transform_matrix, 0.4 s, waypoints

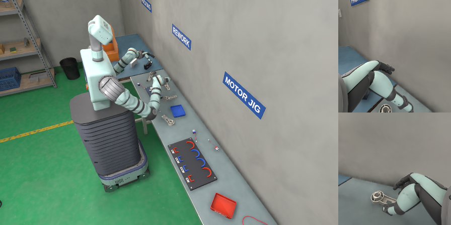R 508 100 76, 5 70 -71, 100 -7 0, 29, tips 12 11 104, 13 68 105, 5 37 62. L 492 329 161, 68 -40 -61, -51 -86 0, 81, tips 13 10 103, 18 -89 104, 3 -90 105. Base. Camera -24 -1186 1080, 29 65 -70, 91 -41 0
right matrix: 0.051 0.997 0.051 0.508 0.708 -0.072 0.703 0.100 0.705 0.000 -0.709 0.076; gripper: 0.029; thumb: 0.012 0.011 0.104; index: 0.013 0.068 0.105; middle: 0.005 0.037 0.062
left matrix: 0.526 -0.505 0.684 0.492 -0.311 -0.863 -0.398 0.329 0.791 -0.003 -0.611 0.161; gripper: 0.081; thumb: 0.013 0.010 0.103; index: 0.018 -0.089 0.104; middle: 0.003 -0.090 0.105
base: 0.000 0.000 0.000

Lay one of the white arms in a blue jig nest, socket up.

right matrix: 0.046 0.998 0.044 0.535 0.708 -0.064 0.703 0.098 0.704 -0.001 -0.710 0.076
left matrix: 0.527 -0.505 0.683 0.492 -0.311 -0.863 -0.398 0.329 0.791 -0.003 -0.612 0.161; middle: 0.003 -0.089 0.105
